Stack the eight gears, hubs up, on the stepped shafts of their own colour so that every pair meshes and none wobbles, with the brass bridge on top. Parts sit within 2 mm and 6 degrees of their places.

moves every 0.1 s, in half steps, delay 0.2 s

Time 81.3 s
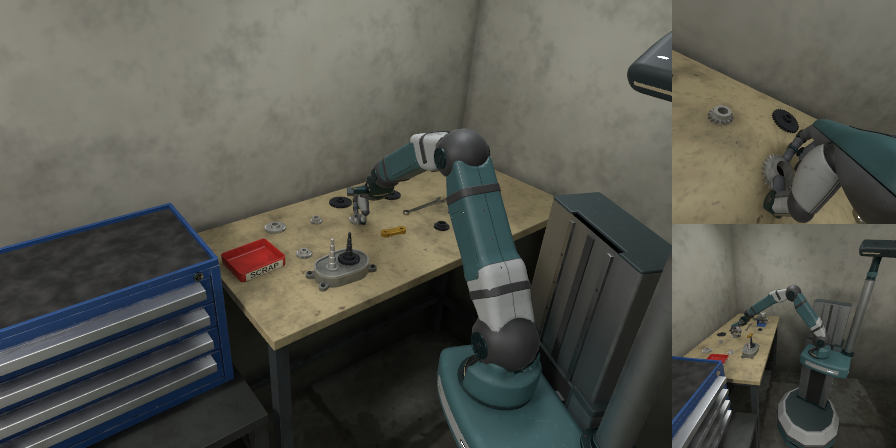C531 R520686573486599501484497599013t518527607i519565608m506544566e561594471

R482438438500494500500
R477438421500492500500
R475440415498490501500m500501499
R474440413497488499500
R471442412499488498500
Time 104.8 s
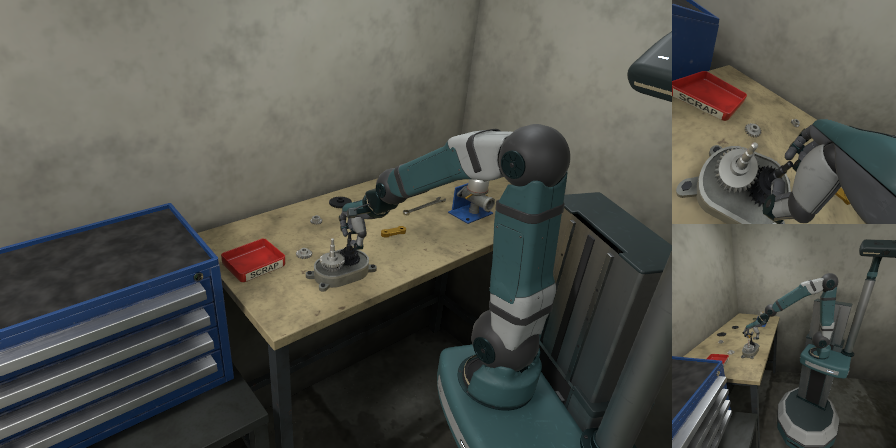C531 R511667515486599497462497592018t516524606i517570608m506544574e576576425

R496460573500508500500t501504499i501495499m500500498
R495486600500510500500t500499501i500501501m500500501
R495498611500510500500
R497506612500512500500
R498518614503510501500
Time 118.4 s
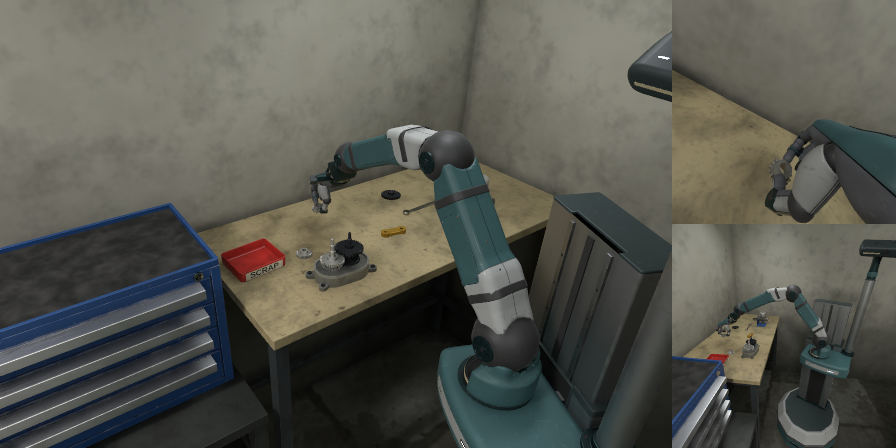C531 R492672560485599499466496594010t517529607i518564607m506544565e555590461

R515448407497494499500
R513458403499492498500
R516472400499492498500
R515486398497492499500
R515494398497490499500
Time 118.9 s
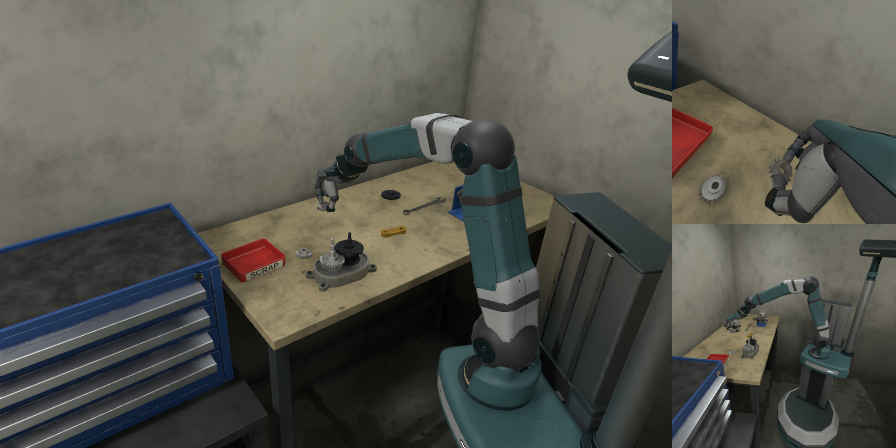C531 R496659536486599498460496592010t517529607i518564607m506545563e565579440

R514498401500490500500
R512502410500490500500
R510504426497492499500
R505510455497494499500
R500514478
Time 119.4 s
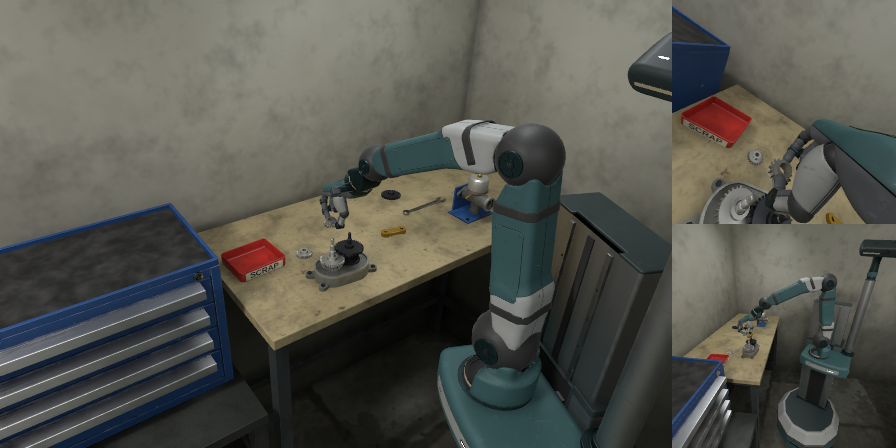C531 R501658510486599497452496588010t517529607i518564607m506545563e576576424

hold
R499504498
hold
hold
R498506501t502512494i502489496
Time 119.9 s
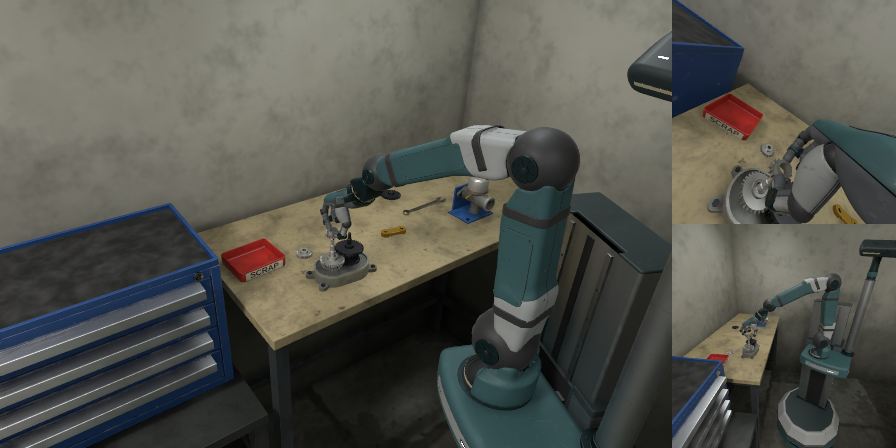C531 R501661507486599496451497587010t517529607i518564607m506545563e577576423

R499514498
R499522498
R500528500
R500532500
R500534500
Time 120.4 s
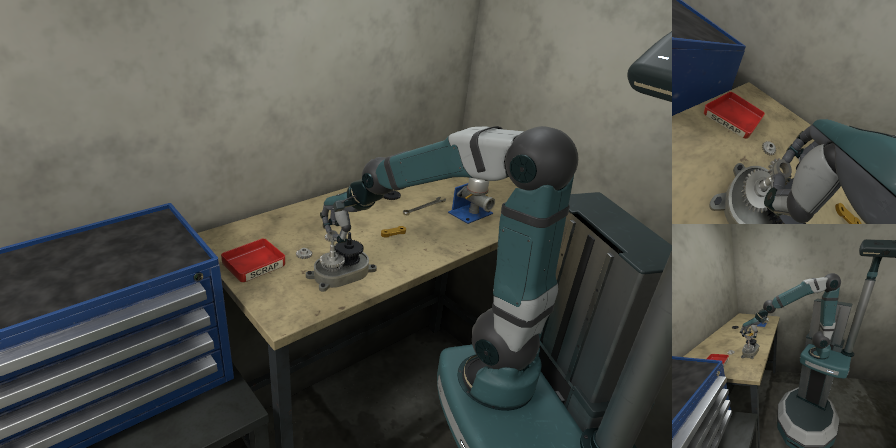C531 R501664507486599496451497587010t518529607i518563608m506545563e576576424

R500532500
R500528500
R500520500
R500516500
R500512500
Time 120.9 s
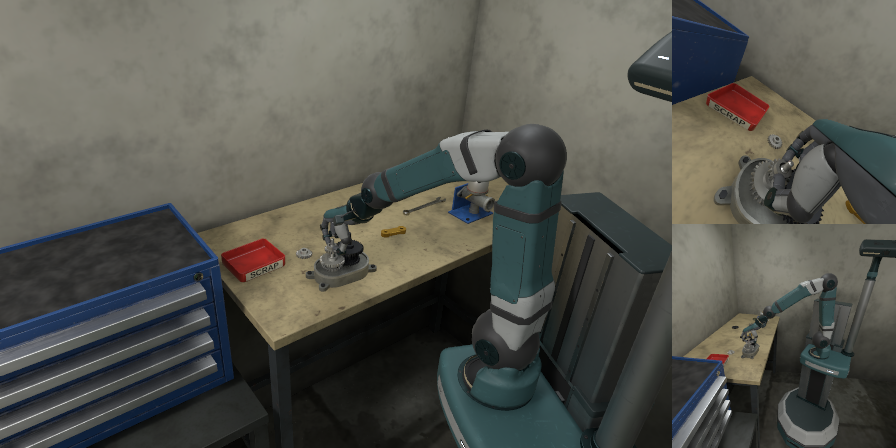C531 R501672507486599496451497587010t519529607i518563608m506545563e573577427

R500504500
hold
hold
Rt500510495i501492496
Rt500503499i500497499
